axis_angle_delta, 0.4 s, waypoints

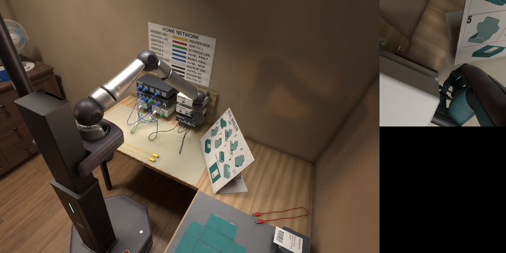R 622 -240 130, 27 64 -72, -3 -74 -67, 0, tips 17 35 106, 19 55 109, 6 46 63, -10 43 56, -22 42 51. Base. Camera -411 -650 997, 71 29 -64, 45 -89 9

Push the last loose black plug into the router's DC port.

position: 1.0 0.1 0.1; rotation: -0.03 0.64 -0.77 3.8; gripper: 0.0; thumb: 0.3 2.0 -1.3; index: 0.4 -2.1 -1.5; middle: 0.0 0.0 0.0; ring: 0.0 0.0 0.1; little: 0.0 0.0 0.0
base: 0.0 0.0 0.0
